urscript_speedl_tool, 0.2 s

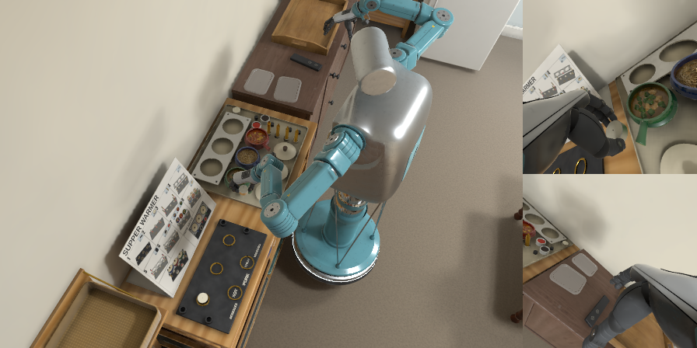R 377 1240 1604, 0 100 -1, -94 0 35, 96, tips 15 -12 123, 21 106 124, 4 106 125. L -30 1472 935, 0 100 0, 100 0 -7, 31, tips 15 -22 124, 24 -68 125, 6 -68 125. Base. Camera 1579, 2 82 57, 100 -3 0

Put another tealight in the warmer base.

speedl(in_tool([0.000, 0.000, 0.000, 0.00, 0.00, 0.00]), a=5) # right
rq_move(0) # right
set_thumb([0.000, 0.000, 0.000]) # right
set_index([0.000, 0.000, 0.000]) # right
set_middle([0.000, 0.000, 0.000]) # right
speedl(in_tool([-0.283, -0.071, 0.040, -0.01, 0.01, -0.65]), a=5) # left
rq_move(212) # left
set_thumb([0.000, 0.000, 0.000]) # left
set_index([0.000, 0.000, 0.000]) # left
set_middle([0.000, 0.000, 0.000]) # left
set_base([0.000, 0.000, 0.00])
